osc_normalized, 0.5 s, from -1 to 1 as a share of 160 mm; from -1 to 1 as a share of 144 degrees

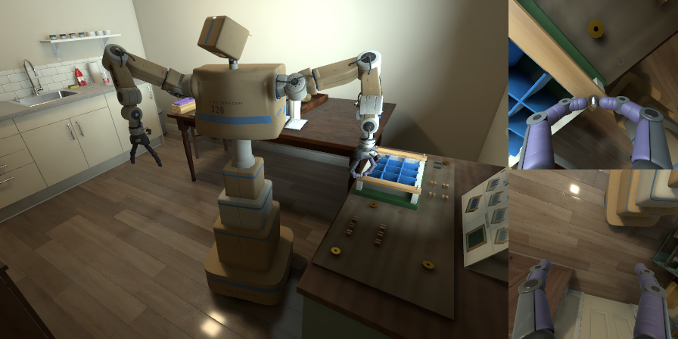R 295 -367 148, 0 0 -100, 0 100 0, 126, tips 0 -74 146, 0 74 147. L 145 581 95, 0 0 -100, 57 -82 0, 15, tips 0 17 130, 0 -15 130. Base. Camera 1204 469 713, -82 -28 -49, -29 96 -6

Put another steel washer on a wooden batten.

[0.000, 0.000, 0.000, 0.000, 0.000, 0.000, -1.00, 0.000, 0.000, 0.000, 0.000, 0.000, 0.000, 0.054, -0.017, 0.178, 0.000, 0.000, -0.003, 0.77, 0.000, -0.006, 0.000, 0.000, 0.000, 0.000, 0.000, 0.000, 0.000]
